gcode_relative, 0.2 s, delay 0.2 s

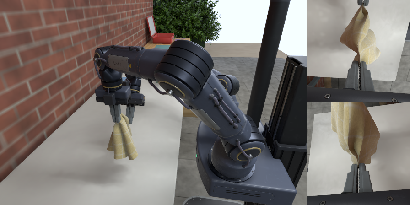R 476 25 988, -1 63 -78, 100 -1 -2, 2. L 476 153 1079, 1 0 -100, -100 0 -1, 3. Base. Camera 214 729 1457, 19 -87 -46, -98 -19 -3

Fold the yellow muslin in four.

T1 G91 G1 X-0.5 Y6.2 Z-1.3 A3.6 B0.2 C0.0 S3.3
T2 G91 G1 X-0.2 Y0.5 Z6.5 A0.0 B0.0 C0.0 S3.3
